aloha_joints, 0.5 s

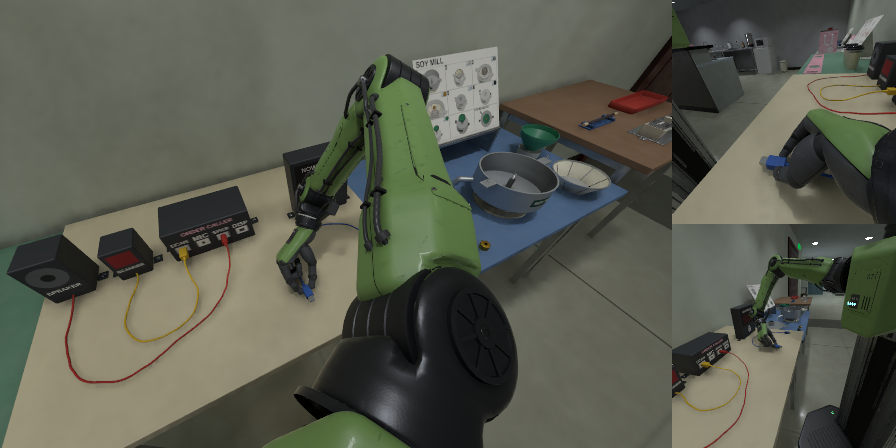R joints -59 118 97 55 89, 309 -304 24, -54 33 -78, 52 86 0, 5, tips 15 32 124, 16 60 125, 7 44 69, -10 40 61. Torso joints 631. Base. Head -60 47. Camera 90 -70 566, 34 -60 -73, -87 -50 0
[-1.026, 2.067, 1.699, 0.952, 1.546, 0.05, 0.015, 0.032, 0.124, 0.016, 0.060, 0.125, 0.007, 0.044, 0.069, -0.010, 0.040, 0.061, 0.631, 0.000, 0.000, 0.000, -1.048, 0.812]

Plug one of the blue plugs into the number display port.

[-1.027, 2.066, 1.698, 0.956, 1.546, 0.00, 0.016, 0.045, 0.120, 0.017, 0.048, 0.121, 0.007, 0.044, 0.064, -0.010, 0.041, 0.057, 0.689, 0.000, 0.000, 0.000, -1.047, 0.812]
